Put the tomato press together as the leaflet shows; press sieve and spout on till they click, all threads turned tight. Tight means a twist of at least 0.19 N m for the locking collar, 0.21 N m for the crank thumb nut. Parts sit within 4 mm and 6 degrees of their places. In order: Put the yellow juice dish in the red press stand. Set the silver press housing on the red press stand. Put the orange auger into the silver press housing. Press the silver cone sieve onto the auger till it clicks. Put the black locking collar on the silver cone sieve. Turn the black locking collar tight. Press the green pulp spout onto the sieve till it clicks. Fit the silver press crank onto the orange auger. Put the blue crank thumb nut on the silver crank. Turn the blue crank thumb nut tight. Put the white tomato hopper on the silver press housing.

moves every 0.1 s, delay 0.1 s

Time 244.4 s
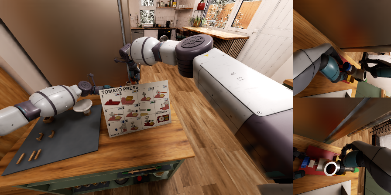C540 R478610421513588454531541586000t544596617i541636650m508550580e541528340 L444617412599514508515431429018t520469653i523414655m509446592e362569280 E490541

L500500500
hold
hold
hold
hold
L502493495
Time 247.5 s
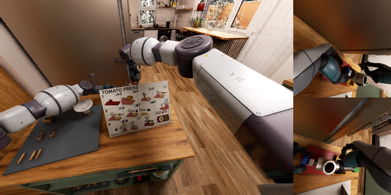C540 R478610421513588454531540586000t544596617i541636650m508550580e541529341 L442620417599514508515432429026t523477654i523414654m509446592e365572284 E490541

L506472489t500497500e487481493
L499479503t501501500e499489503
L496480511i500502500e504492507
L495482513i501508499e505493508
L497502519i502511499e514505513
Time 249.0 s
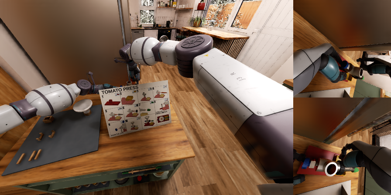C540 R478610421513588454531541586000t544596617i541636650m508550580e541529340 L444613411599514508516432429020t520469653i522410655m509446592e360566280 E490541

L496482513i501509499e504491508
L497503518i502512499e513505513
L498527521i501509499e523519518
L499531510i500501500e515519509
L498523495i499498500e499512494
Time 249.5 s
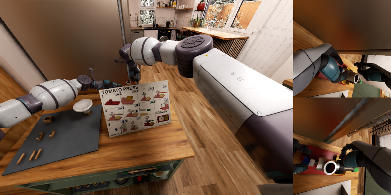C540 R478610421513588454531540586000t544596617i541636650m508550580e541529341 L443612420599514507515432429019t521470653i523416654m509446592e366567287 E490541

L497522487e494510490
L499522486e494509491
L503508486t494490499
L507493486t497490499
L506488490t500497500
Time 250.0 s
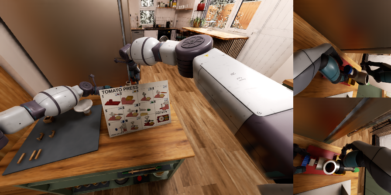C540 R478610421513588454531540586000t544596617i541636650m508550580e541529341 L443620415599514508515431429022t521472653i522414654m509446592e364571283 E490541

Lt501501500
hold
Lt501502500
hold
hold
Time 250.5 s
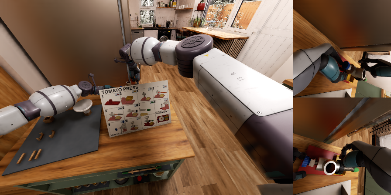C540 R478610421513588454531540586000t544596617i541636650m508550580e541528340 L444617412599514508515432429020t521470653i522414654m509446592e361569281 E490541

hold
hold
L502492495
L504486492
L501483499
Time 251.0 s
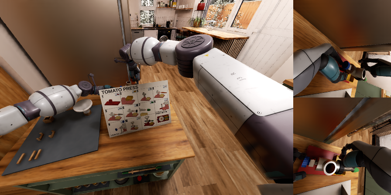C540 R478610421513588454531540586000t544596617i541636650m508550580e541528340 L444616411599514508515432429020t521471653i522414654m509446592e361568280 E490541

L497483509
L496480513
L496481513e504490508
L498502517i501511499e513502513
L498526521i501508499e522517517
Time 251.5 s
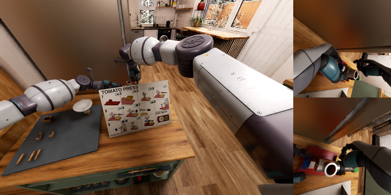C540 R478610421513588454531541586000t544596617i541636650m508550580e541528340 L443607415599514508515431429023t521471653i522409655m509446592e361563282 E490541

L499532510i500501500
L498524495
L497520488i500498501
L499520485t495494499
L505501480t494490499i500499500
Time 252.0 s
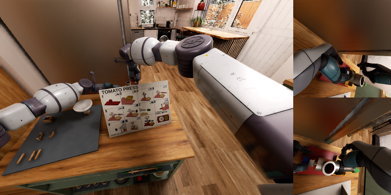C540 R478610421513588454531540586000t544596617i541636650m508550580e541529340 L442618418599513508515432429028t526479654i522414655m509446592e366570285 E490541

L510477478t496490499
L506471490t500498500e487478493
L499478504t501501500e499486504
L496481511e504491508
L496482514i501509499
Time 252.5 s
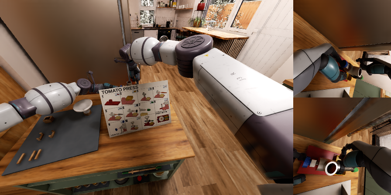C540 R478610421513588454531540586000t544596617i541636650m508550580e541528340 L444611412599514508516431429023t520469653i521406655m509446592e360565281 E490541

L497502519i502512499
L499526521i501509499
L500532509i500501500
L498524495i499498500
L496521487
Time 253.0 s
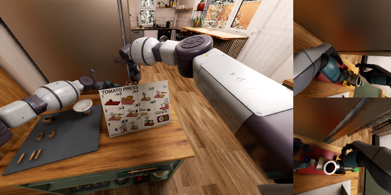C540 R478610421513588454531540586000t544596617i541636650m508550580e541528340 L443614420599514507515432429021t523473653i523416654m509446592e367569287 E490541

L499520485i500498500e493506490
L505501481t494490499e485492487
L510478479t497491499e480481485
L505471489t500498500e487480492
L499479503t501501500
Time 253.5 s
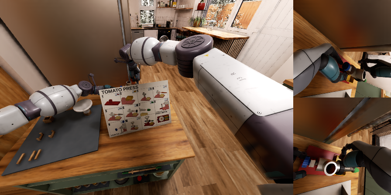C540 R478610421513588454531541586000t544596617i541636650m508550580e541528340 L445615412599514508515432429019t520469653i523413655m509446592e361567280 E490541

L496481511i500503500
L495483514i501509499
L497502519t501501500i502512499
L499525521i501510499
L500531509i500501500
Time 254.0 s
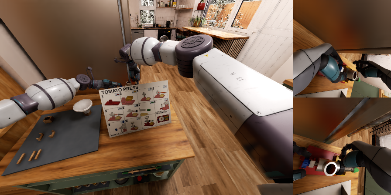C540 R478610421513588454531540586000t544596617i541636650m508550580e541529340 L443608418599514508515432429020t521470653i522413655m509446592e363565284 E490541

L498524495i500498500e499510496
L497521487t498498500e493506491
L499520485t494495499
L504502480t493490499
L509478479t496491499
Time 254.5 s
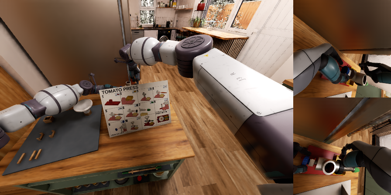C540 R478610421513588454531540586000t544596617i541636650m508550580e541529341 L442620417599514508515431429026t523477654i523414654m509446592e365571284 E490541

L506471490t500498500
L500479503t501501500
L497481511t502502500i500503500
L495482513i501508499e504490508
L497503518i502512499
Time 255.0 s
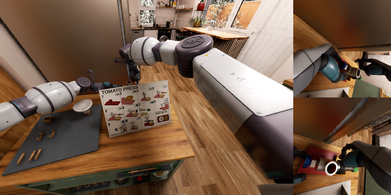C540 R478610421513588454531540586000t544596617i541636650m508550580e541528340 L444609414599514508515431429024t521470653i521404655m509446592e361565281 E490541

L498525521i501510499
L500532510i500502500
L498524495i500498500
L497521487
L498521486t494494499
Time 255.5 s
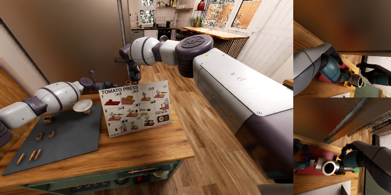C540 R478610421513588454531540586000t544596617i541636650m508550580e541528340 L443616419599513507515432429025t526476654i523415655m509446592e366570285 E490541

L503508485t493490499e490498490
L507492486t496490499e487488490
L506489490t500497500e491489494
Lt501501500
Lt502502500
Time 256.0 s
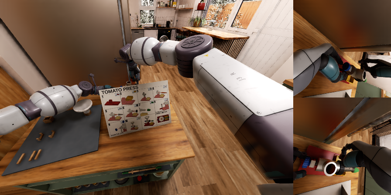C540 R478610421513588454531541586000t544596617i541636650m508550580e541529340 L444617413599514508515432429018t519468653i523414654m509446592e362568281 E490541

hold
hold
hold
hold
L502492496
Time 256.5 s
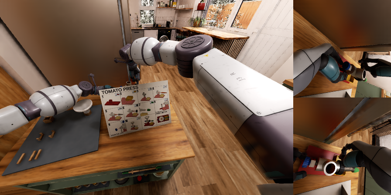C540 R478610421513588454531540586000t544596617i541636650m508550580e541529340 L444618412599514508515432429020t521470653i523414654m509446592e362568281 E490541

L503486495
L501484502
L498486509
L496485511i500502500
L496485511
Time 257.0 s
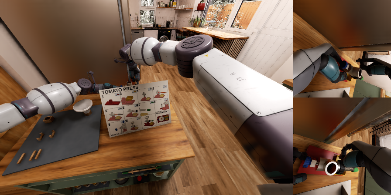C540 R478610421513588454531540586000t544596617i541636650m508550580e541529340 L445612413599514508515431429022t521470653i522409655m509446592e361566281 E490541

L497502514i501507499
L499521516i501507499
L500526507i500502500e510513506
L499519495i500499500
L497517489
